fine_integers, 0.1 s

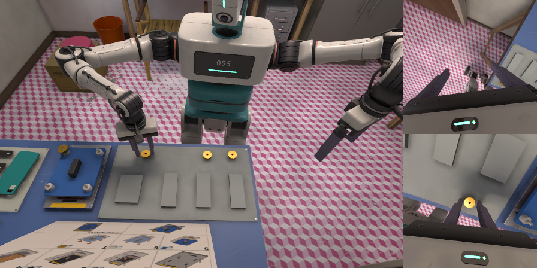R 373 -263 27, 0 0 -100, 31 -95 0, 44. L 399 354 217, 0 0 -100, 58 -82 0, 128. Base. Camera 797 -23 743, -60 -4 -80, -10 99 3
37344,-26295,2741,30996,4901,36,4384,39858,35363,21651,-29926,-9554,56,12800,0,0,0

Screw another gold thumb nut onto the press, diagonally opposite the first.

37332,-26290,1810,30998,4888,33,4384,39842,35379,21623,-29927,-9555,59,12800,3,1,0
